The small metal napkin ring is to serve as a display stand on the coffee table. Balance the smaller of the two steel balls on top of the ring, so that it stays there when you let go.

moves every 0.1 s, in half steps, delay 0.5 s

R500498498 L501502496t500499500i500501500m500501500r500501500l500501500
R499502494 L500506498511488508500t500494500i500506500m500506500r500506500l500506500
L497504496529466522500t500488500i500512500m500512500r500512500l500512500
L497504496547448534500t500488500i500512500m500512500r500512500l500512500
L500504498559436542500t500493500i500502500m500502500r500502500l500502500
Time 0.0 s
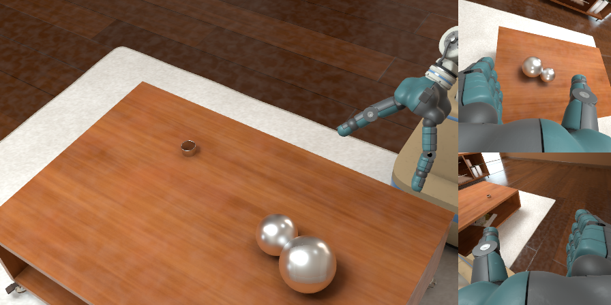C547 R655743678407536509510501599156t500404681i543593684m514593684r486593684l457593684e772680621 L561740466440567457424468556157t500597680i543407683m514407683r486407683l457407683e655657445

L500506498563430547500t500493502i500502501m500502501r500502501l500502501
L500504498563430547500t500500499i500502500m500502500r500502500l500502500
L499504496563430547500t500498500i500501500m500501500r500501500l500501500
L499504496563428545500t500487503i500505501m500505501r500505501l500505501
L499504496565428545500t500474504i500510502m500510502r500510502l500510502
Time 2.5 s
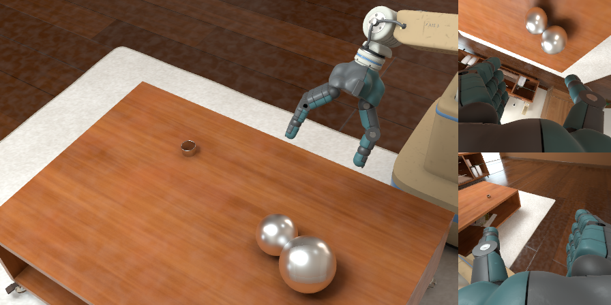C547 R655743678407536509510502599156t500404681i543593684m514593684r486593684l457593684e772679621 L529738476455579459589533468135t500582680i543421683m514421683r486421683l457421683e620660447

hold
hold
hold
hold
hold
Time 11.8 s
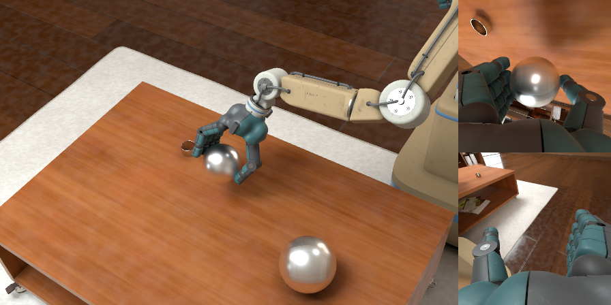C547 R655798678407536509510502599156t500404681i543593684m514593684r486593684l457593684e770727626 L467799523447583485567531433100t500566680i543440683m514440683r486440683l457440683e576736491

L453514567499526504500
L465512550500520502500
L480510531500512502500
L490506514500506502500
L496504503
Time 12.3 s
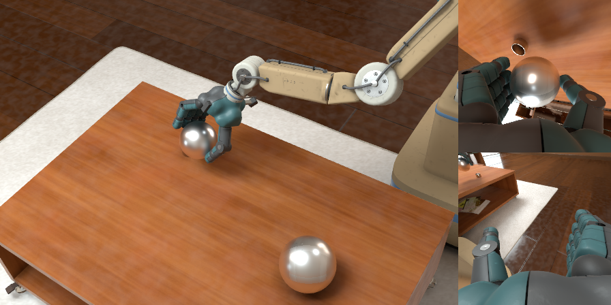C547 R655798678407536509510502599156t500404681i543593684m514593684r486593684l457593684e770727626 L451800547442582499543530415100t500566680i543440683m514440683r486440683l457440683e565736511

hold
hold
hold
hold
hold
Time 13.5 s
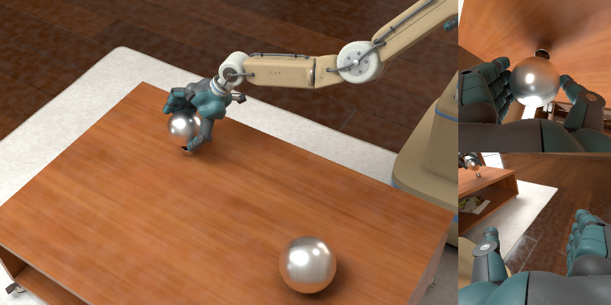C547 R655798678407536509510502599156t500404681i543593684m514593684r486593684l457593684e770727626 L442802560441580508528530409100t500566680i543440683m514440683r486440683l457440683e558732525

L497526505
L498530502
L500522500
L502516498
L502512498
hold
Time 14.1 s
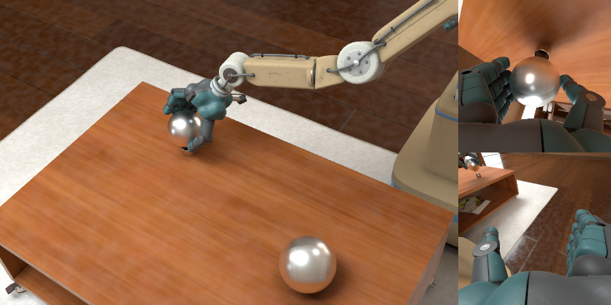C547 R655798678407536509510502599156t500404681i543593684m514593684r486593684l457593684e770727626 L442803560441580508528530409100t500566680i543440683m514440683r486440683l457440683e558732525

L500504500
hold
hold
Lt500485500i500507500m500507500r500507500l500507500
L500500498t500495500i500502500m500502500r500502500l500502500
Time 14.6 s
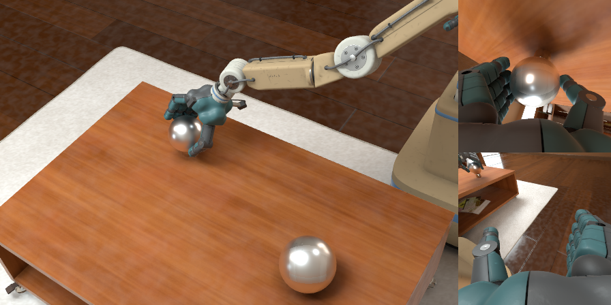C547 R655798678407536509510502599156t500404681i543593684m514593684r486593684l457593684e770727626 L442809561441580508528530409100t500566680i543440683m514440683r486440683l457440683e557731529

Lt500501500i500499500m500499500r500499500l500499500
L502498498t500501500i500498500m500498500r500498500l500498500
L512484496t500501500i500498500m500498500r500498500l500498500
L521466495t500502500i500497500m500497500r500497500l500497500
L535446493t500505500i500494500m500493500r500494500l500494500
L545430491t500510500i500489500m500489500r500489500l500489500
L549420491t500514500i500485500m500485500r500485500l500485500
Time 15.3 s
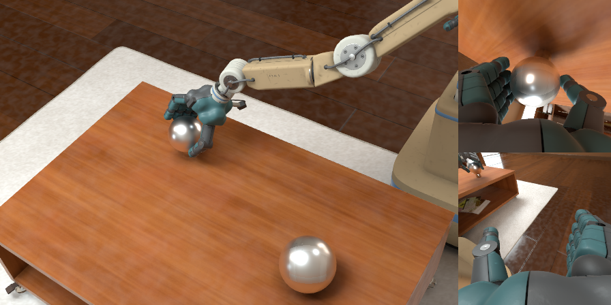C547 R655798678407536509510502599156t500404681i543593684m514593684r486593684l457593684e770727626 L442809561441580508528530409103t500568680i543439683m514439683r486439683l457439683e556731530

L547416491t500514501i500483500m500483500r500483500l500483500
L543420492t500519501i500487501m500487501r500487501l500487501
L537430493t500517500i500489501m500489501r500489501l500489501
L529450492
L517468493i500493500m500493500r500493500l500493500
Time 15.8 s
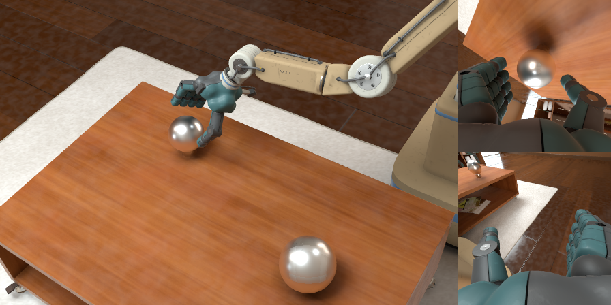C547 R655798678407536509510502599156t500404681i543593684m514593684r486593684l457593684e770727626 L451794560440580508528530409117t500573680i543431683m514431683r486431683l457431683e563736516

L507486495i500494499m500494499r500494499l500494499
hold
hold
hold
hold
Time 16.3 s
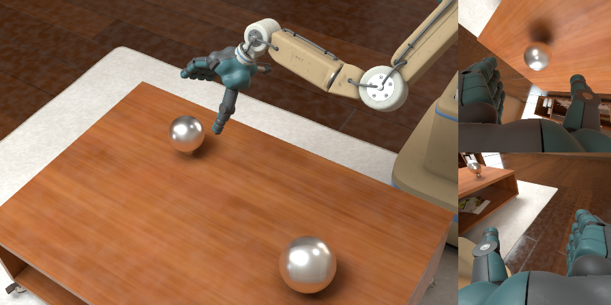C547 R655798678407536509510502599156t500404681i543593684m514593684r486593684l457593684e770727626 L461775559441580508528530409157t500595680i543412684m514412684r486412684l457412684e567734501

hold
hold
hold
hold
hold
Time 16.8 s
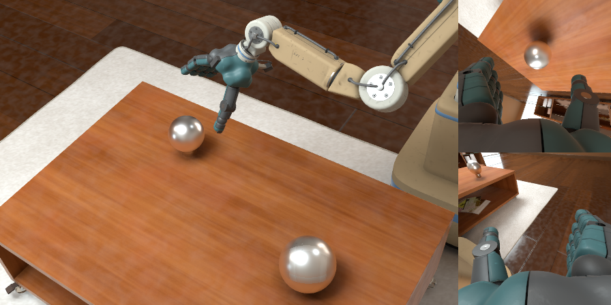C547 R655798678407536509510502599156t500404681i543593684m514593684r486593684l457593684e770727626 L462774558441580508529530409157t500596680i543407683m514407683r486407683l457407683e567733500

hold
hold
hold
hold
hold
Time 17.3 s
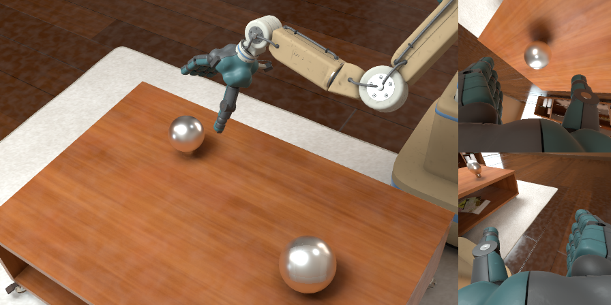C547 R655798678407536509510502599156t500404681i543593684m514593684r486593684l457593684e770727626 L462774558441580508529530409157t500596680i543407683m514407683r486407683l457407683e567733500

done
